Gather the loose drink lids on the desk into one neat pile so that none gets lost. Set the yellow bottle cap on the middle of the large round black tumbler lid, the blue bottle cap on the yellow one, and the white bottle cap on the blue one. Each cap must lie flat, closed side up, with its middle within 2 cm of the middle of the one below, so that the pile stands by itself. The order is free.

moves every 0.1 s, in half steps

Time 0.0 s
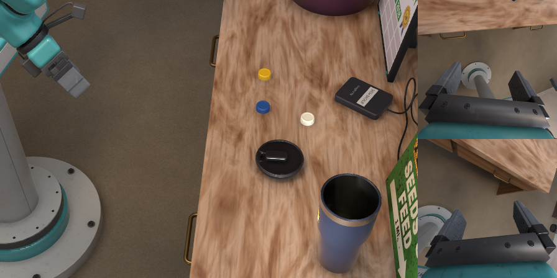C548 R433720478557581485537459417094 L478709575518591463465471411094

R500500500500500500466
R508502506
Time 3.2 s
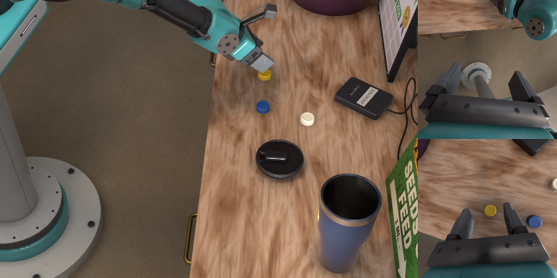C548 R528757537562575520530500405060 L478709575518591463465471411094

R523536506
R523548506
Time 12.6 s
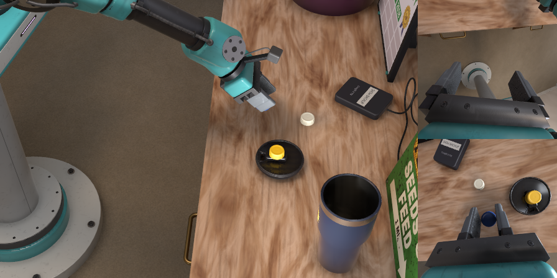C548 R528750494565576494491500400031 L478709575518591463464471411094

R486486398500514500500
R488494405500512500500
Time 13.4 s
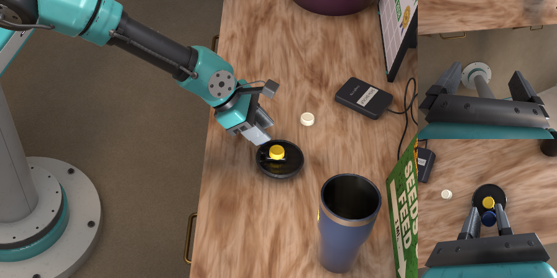C548 R525750471564576487481500402031 L478709575518591463464471411094

hold
hold
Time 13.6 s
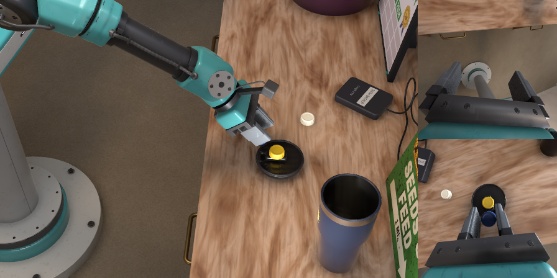C548 R525750471564576487481500402031 L478709575518591463464471411094

hold
R512500498
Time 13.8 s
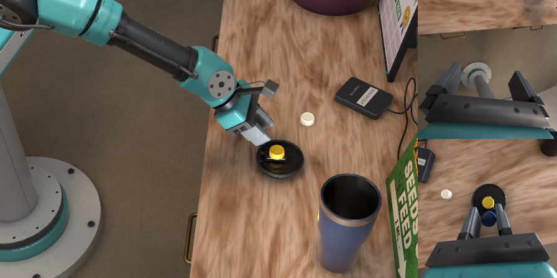C548 R525749471564576487481500402031 L478709575518591463464471411094

R526500496
R538510493
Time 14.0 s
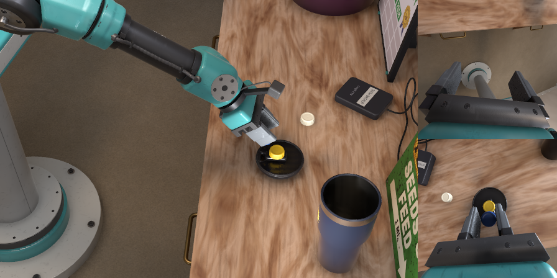C548 R528750470564576487481500402031 L478709575518591463464471411094

R544518493
R532524495
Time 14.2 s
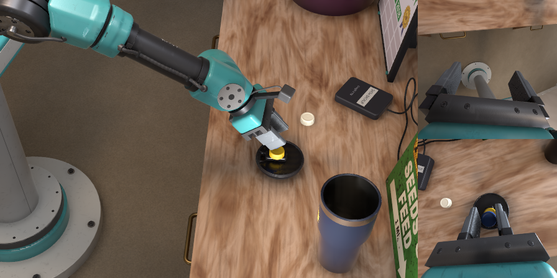C548 R533752470564576487481500402031 L478709575518591463465471411094

R513524496
R503520497
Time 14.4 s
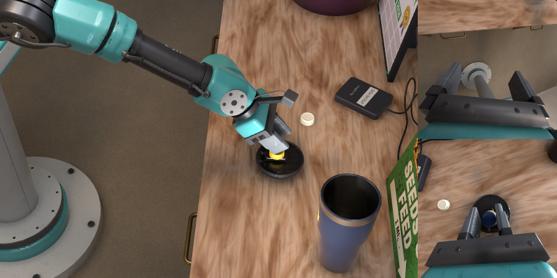C548 R534755469564576487481500402031 L478709575518591463464471411094

R502514499
hold
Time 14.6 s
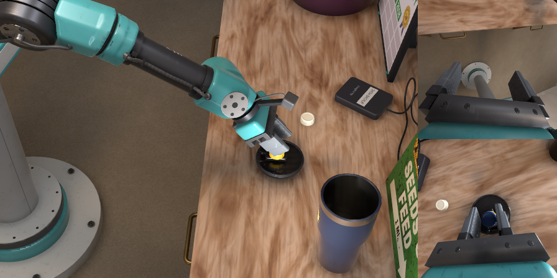C548 R534756469564576487481500402031 L478709575518591463464471411094

hold
R500502500500502500500
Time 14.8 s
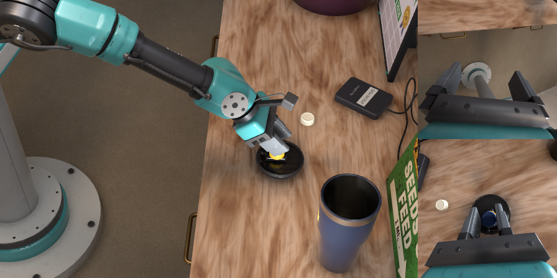C548 R534756469564576487481500402031 L478709575518591463464471411094

hold
hold
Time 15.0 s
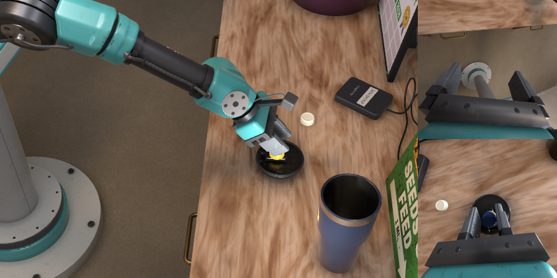C548 R534756469564576487480500402031 L478709575518591463464471411094

R500502500500500500516
hold
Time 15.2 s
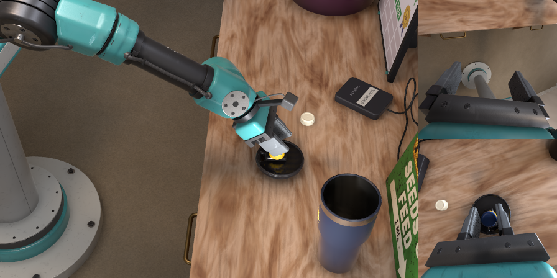C548 R534756469564576487480500402037 L478709575518591463464471411094

hold
hold
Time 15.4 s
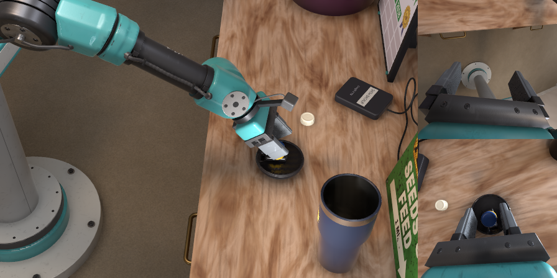C548 R534756469564576487480500402047 L478709575518591463464471411094

hold
hold
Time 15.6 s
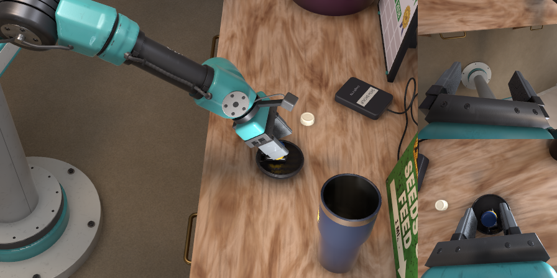C548 R534756469564576487480500402047 L478709575518591463464471411094

R497484503500498500513
R496468507
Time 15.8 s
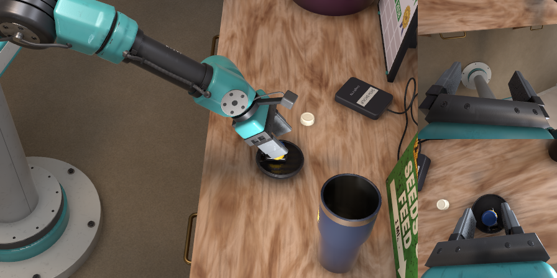C548 R534754470564576487481500402056 L478709575518591463464471411094

R508458533499494498500
R523464562499490498500
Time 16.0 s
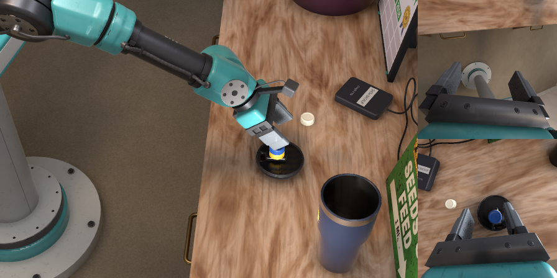C548 R535750474565575489483500401060 L478709575518591463464471411094

R540490582501488498500
R549520592501488498500
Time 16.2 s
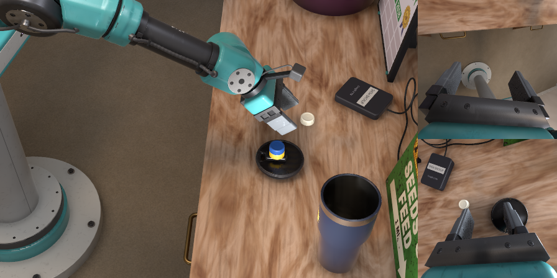C548 R540750484566575492488500401060 L478709575518591463465471411094

R549538585499488498500
R544538575499490498500
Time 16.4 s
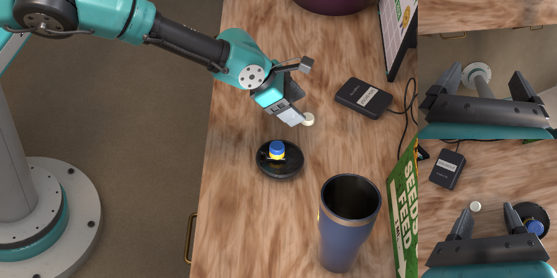C548 R545754493566575495492500400060 L478709575518591463464471411094

R533532555499492498500
R522522537499494498500
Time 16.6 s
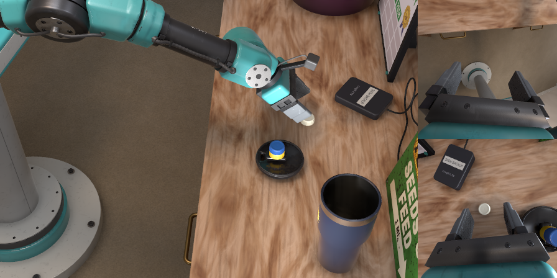C548 R548757498567574496495500400060 L478709575518591463464471411094

R512512519
R505504511
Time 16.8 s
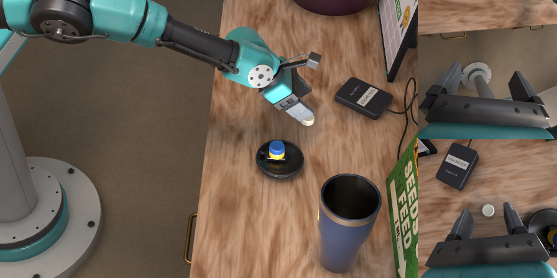C548 R549758500567574497495500400060 L478709575518591463464471411094

R502500501
hold
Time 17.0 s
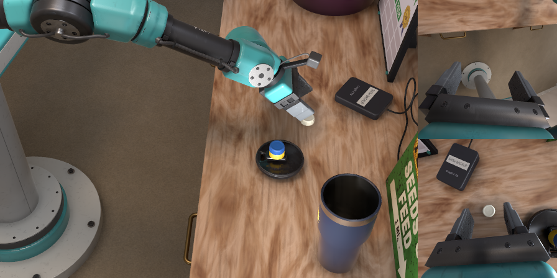C548 R549758500567574497495500400060 L478709575518591463464471411094

hold
hold
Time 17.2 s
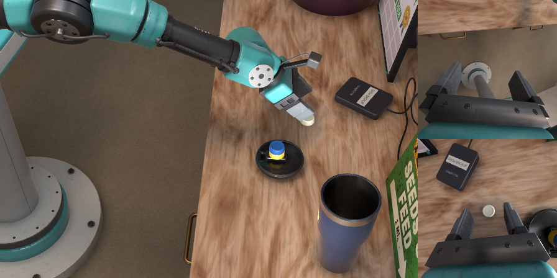C548 R549758500567574497495500400060 L478709575518591463464471411094

R508506500
R518514499502500499487
